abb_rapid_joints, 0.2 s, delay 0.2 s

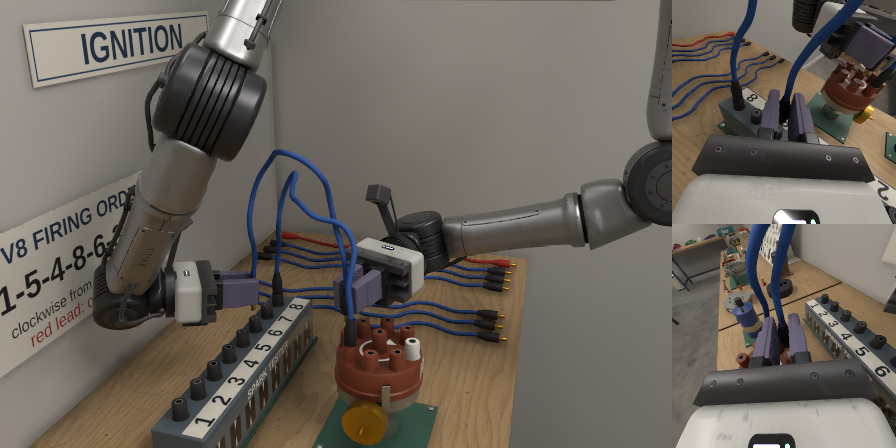R joints -10 6 -83 81 81 -70 75, -160 136 197, -91 41 -9, 41 91 0, 14. L joints -50 4 34 69 108 -106 30, -94 300 153, 50 -86 -9, -86 -51 0, 14. Torso joints 642. Base. Camera -857 -17 560, 91 22 -35, 24 -97 0
T_ROB_R: MoveAbsJ [-10.2,5.6,-82.7,81.0,80.7,-69.7,75.1], vmax, fine, tool0;
T_ROB_R: g_MoveTo 14.5;
T_ROB_L: MoveAbsJ [-50.4,3.5,34.3,68.8,108.5,-106.1,30.2], vmax, fine, tool0;
T_ROB_L: g_MoveTo 14.4;
Set_torso [641.5];
Set_base [0.0,0.0,0.0];

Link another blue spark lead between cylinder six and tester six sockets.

T_ROB_R: MoveAbsJ [-10.1,5.0,-82.3,78.1,81.5,-69.8,72.7], vmax, fine, tool0;
T_ROB_R: g_MoveTo 0.0;
T_ROB_L: MoveAbsJ [-48.6,4.1,33.8,65.6,107.8,-106.0,28.6], vmax, fine, tool0;
T_ROB_L: g_MoveTo 0.5;
Set_base [0.0,-0.1,0.0];
